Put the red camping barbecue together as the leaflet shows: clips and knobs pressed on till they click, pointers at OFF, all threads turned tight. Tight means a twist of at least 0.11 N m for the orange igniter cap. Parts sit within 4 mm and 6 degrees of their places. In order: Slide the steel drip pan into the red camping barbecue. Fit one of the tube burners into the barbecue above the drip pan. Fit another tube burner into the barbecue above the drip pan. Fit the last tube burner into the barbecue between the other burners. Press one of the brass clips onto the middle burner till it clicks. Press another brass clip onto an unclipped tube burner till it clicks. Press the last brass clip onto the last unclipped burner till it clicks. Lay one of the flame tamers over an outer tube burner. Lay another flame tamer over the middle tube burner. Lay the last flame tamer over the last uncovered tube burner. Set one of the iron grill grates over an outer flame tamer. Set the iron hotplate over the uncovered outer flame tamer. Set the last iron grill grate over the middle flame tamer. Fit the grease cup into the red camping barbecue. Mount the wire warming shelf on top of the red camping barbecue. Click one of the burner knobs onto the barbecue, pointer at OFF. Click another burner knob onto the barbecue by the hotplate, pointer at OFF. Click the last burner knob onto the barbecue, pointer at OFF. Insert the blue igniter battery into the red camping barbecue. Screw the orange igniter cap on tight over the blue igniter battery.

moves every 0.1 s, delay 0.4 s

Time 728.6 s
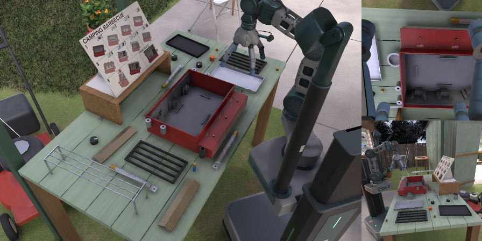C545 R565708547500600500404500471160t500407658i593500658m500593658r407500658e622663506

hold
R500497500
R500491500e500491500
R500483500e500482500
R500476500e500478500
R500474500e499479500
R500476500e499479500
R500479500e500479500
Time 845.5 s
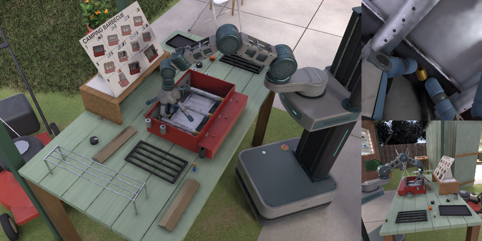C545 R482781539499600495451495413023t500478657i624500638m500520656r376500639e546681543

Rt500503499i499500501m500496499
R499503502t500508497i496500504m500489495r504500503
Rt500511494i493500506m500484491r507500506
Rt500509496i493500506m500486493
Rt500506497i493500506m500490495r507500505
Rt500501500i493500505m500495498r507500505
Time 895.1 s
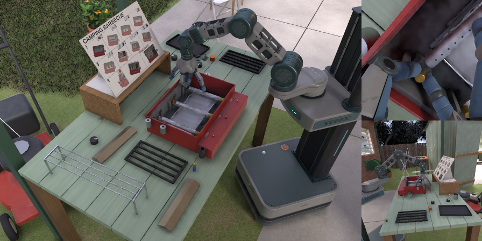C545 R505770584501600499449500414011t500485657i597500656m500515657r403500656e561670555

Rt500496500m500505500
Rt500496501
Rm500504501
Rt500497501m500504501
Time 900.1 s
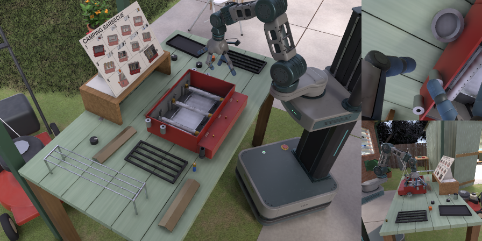C545 R551754602500600500419500441030t500475657i624500638m500525657r376500638e588651554

R549510519501517499500
R549510519500517499500
R549510519500517500500
R549511519500517500500e515504516
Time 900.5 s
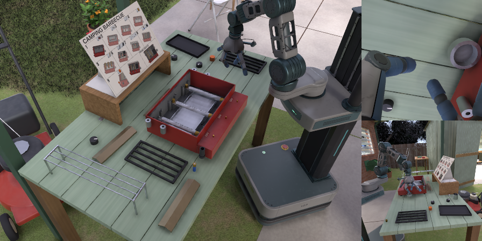C545 R569758609500600499409500459030t500475657i624500638m500525657r376500638e595649558

R549511519500517499500
R548511519500516499500
R548512520501516500500
R549512520501516500500
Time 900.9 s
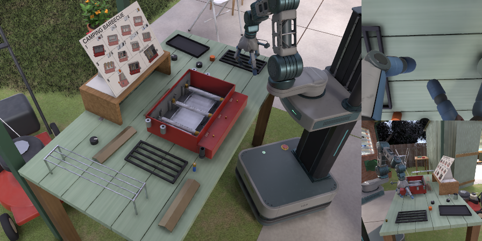C545 R590762618500600499401500484030t500475657i624500638m500525657r376500638e601650565

R549511519500516499500
R548511520500515499500
R548511520500514500500
R547510518500513500500
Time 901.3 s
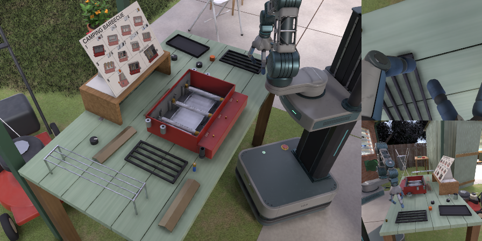C545 R611767627500600500400500508030t500475657i624500638m500525657r376500638e608652575

R542510516501512500500
R526513511501508499500
R510514504
R501510501
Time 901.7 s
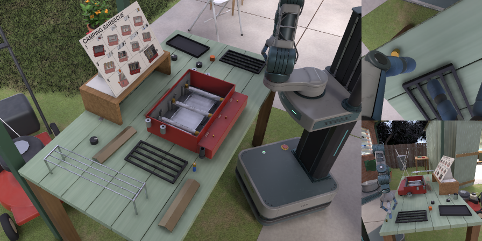C545 R631772635500600499404500529030t500475657i624500638m500525657r376500638e617656586

hold
hold
hold
R500511499
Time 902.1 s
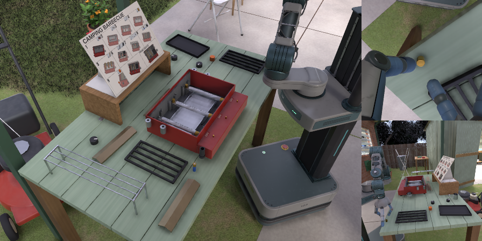C545 R638777638500600500406500535030t500475657i624500638m500525657r376500638e621660592

R500522498t500502499i499500502m500495498r501500501
R500525498t500502500i501500500m500498500r500500499
R500521499i499500501m500496499r501500500e504514508
R500512500500501500500t500504498i495500504m500493497r504500504
Rt500499501i500500499m500501501r499500500
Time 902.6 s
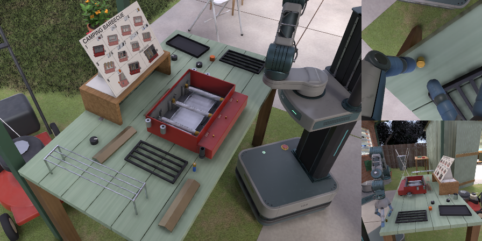C545 R638782638500600500406500535029t500476657i624500638m500524657r376500638e622662594

R500500500500500500500t500501499i500500499m500498499r500500501
Rt500501501i503500497m500500502r498500498
Rt500503501m500498501
hold
